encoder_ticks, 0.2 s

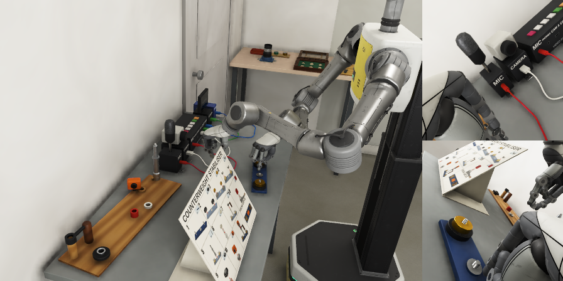R joints 32 8 -75 98 -7 -53 50, 481 218 855, 21 25 -95, 63 70 33, 0, tips 23 48 87, 19 52 135, 6 47 80, -11 43 71. L joints 32 63 -40 111 50 -57 31, 649 330 960, 0 -3 -100, -94 33 -1, 4, tips 16 -35 134, 17 -62 135, 7 -48 68, -11 -46 60. Torso joints 803. Base. Camera 497 1581 1703, 12 -87 -48, -99 -15 3
2413,2139,1199,3160,1965,1449,2617,0,23,48,87,19,52,135,6,47,80,-11,43,71,2408,2763,1593,3309,2621,1403,2405,4,16,-35,134,17,-62,135,7,-48,68,-11,-46,60,803,0,0,2048

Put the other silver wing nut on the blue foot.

2413,2139,1199,3159,1965,1449,2617,0,23,48,87,18,52,135,6,47,80,-11,43,71,2352,2834,1602,3406,2684,1447,2323,0,17,-48,130,19,-49,131,7,-48,68,-11,-46,60,803,0,0,2048
